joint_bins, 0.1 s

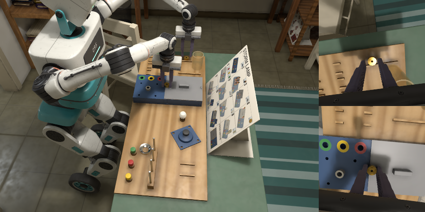R joints 117 -7 -119 76 -54 69 157, 443 75 73, 0 1 -100, 100 4 0, 25. L joints 114 51 -124 87 106 -77 125, 507 344 51, 0 0 -100, 100 9 0, 34. Torso joints 256. Base. Camera 604 -866 1049, -13 63 -77, 98 19 -2

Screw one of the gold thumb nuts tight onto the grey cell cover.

127 128 129 128 127 129 123 70 128 128 128 128 128 128 128 67 128 128 128 128
